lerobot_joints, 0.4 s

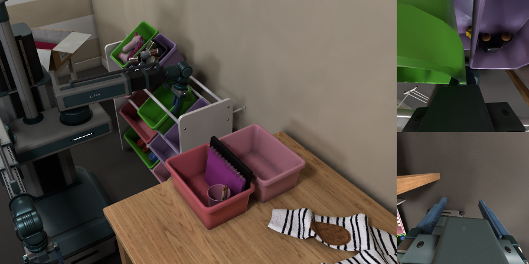R joints 0 102 137 0 -90 0, 690 -170 639, 0 0 -100, 0 -100 0, 80. L joints 82 67 69 -2 -106 11, 108 636 648, -7 -27 -96, 99 5 -9, 13. Torso joints 388. Camera 1693 -161 1854, -69 41 -60, 53 85 -3
{"right_j1.pos": 0.1, "right_j2.pos": 102.5, "right_j3.pos": 137.0, "right_j4.pos": 0.0, "right_j5.pos": -90.1, "right_j6.pos": -0.1, "right_grip.pos": 100, "left_j1.pos": 82.0, "left_j2.pos": 66.6, "left_j3.pos": 68.6, "left_j4.pos": -2.0, "left_j5.pos": -106.1, "left_j6.pos": 11.3, "left_grip.pos": 17, "t1.pos": 387.8}

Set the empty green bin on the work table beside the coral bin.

{"right_j1.pos": 0.0, "right_j2.pos": 102.8, "right_j3.pos": 137.3, "right_j4.pos": 0.0, "right_j5.pos": -90.1, "right_j6.pos": 0.0, "right_grip.pos": 100, "left_j1.pos": 82.1, "left_j2.pos": 66.1, "left_j3.pos": 68.1, "left_j4.pos": -1.5, "left_j5.pos": -106.7, "left_j6.pos": 11.5, "left_grip.pos": 0, "t1.pos": 394.5}
